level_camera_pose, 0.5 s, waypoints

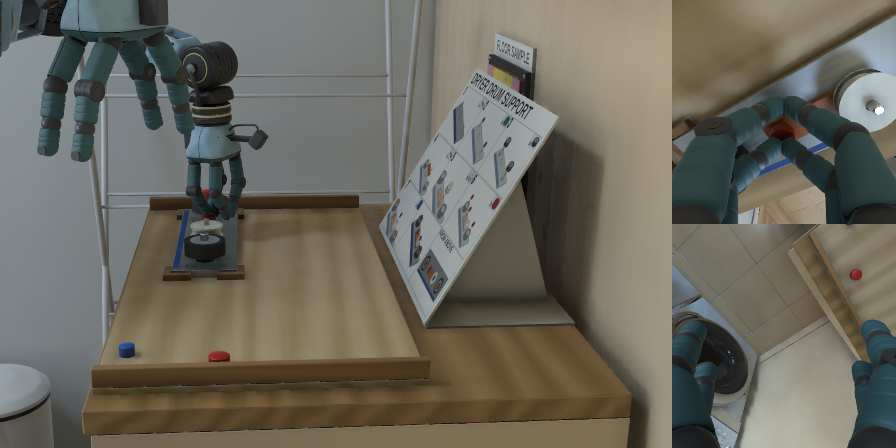R -185 169 838, 0 100 0, 50 0 87, 112, tips 19 -66 131, 19 66 131, -19 66 131, -19 -66 131. L -178 417 1465, 4 100 -1, -42 1 -91, 0, tips 19 6 132, 19 -7 132, -19 -8 130, -19 5 129. Base. Camera 473, 0 29 96, 100 -1 0
R454542459500600500550500587112t500500500i500500500m500500500r500500500 L456604616504600499458501409000t500500500i500500500m500500500r500500500 B500500500

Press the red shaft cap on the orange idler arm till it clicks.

R455542460500600500550500587112 L456602617504600498458500409000t500497498i500507497m500505499r500498500
